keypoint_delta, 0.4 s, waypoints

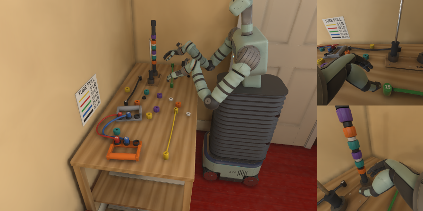R 51 605 1581, -74 61 -27, -30 6 95, 42, tips 13 12 105, 18 66 105, 4 67 105. L 89 685 1391, -25 79 56, 91 0 41, 42, tips 12 -12 104, 18 -66 106, 4 -67 105. Base. Camera 773, 0 55 84, 100 1 0

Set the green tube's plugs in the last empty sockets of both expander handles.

R500479499501500495498501504t500500500i500500500m500500500 L510504504502501499502501501t500500500i500499500m500500500
